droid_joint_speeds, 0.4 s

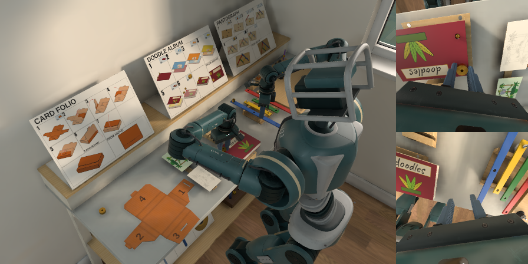R joints 121 59 -123 125 -81 76 30, 368 -240 136, 1 0 -100, 51 -86 0, 38. L joints 94 16 -104 103 -90 76 -113, 391 6 70, 0 0 -100, 34 94 0, 25. Torso joints 358. Base. Camera -209 847 1156, 48 -54 -69, -74 -67 1

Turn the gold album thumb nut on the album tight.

[-0.01, 0.00, -0.01, 0.00, -0.01, -0.01, 0.00, 0.65, 0.00, 0.00, -0.02, 0.00, -0.01, -0.02, -2.00, 1.00, 0.004, 0.000, 0.000, 0.000]
